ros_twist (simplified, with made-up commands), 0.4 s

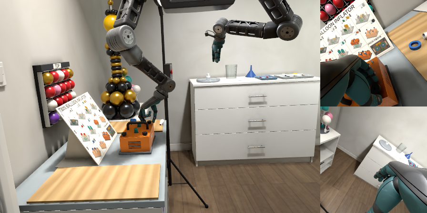R 370 -139 394, 0 0 -100, 100 -1 0, 96, tips 15 -12 123, 21 106 124, 4 106 125, -13 107 122. L 68 264 107, -1 0 -100, 16 -99 0, 31, tips 15 -24 124, 24 -69 125, 6 -70 126, -10 -40 66. Base. Camera -1239 100 476, 97 7 -22, 6 -100 -6

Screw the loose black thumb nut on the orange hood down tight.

right_twist: {linear: {x: 0.000, y: 0.000, z: 0.000}, angular: {x: 0.00, y: 0.00, z: 0.00}}
right_gripper: {position: 0.096}
right_thumb: {thumb_x: 0.000, thumb_y: 0.000, thumb_z: 0.000}
right_index: {index_x: 0.000, index_y: 0.000, index_z: 0.000}
right_middle: {middle_x: 0.000, middle_y: 0.000, middle_z: 0.000}
right_ring: {ring_x: 0.000, ring_y: 0.000, ring_z: 0.000}
left_twist: {linear: {x: -0.005, y: -0.001, z: 0.000}, angular: {x: 0.02, y: -0.01, z: 1.98}}
left_gripper: {position: 0.018}
left_thumb: {thumb_x: 0.000, thumb_y: -0.008, thumb_z: 0.000}
left_index: {index_x: 0.000, index_y: 0.019, index_z: 0.000}
left_middle: {middle_x: 0.000, middle_y: 0.018, middle_z: 0.000}
left_ring: {ring_x: 0.000, ring_y: 0.000, ring_z: 0.000}
cmd_vel: {linear: {x: 0.000, y: 0.000}, angular: {z: 0.000}}
